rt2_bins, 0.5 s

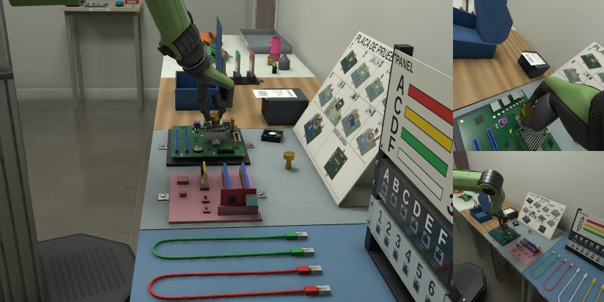R 377 -354 870, -2 0 -100, 98 18 -2, 9, tips 15 31 124, 16 65 125, 7 44 70, -10 41 63. Base. Camera -95 -1434 1273, 39 83 -39, 91 -42 2

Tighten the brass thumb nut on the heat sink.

0 128 128 128 128 128 128 215 118 113 132 132 142 131 128 128 128 128 128 128 128 128 128
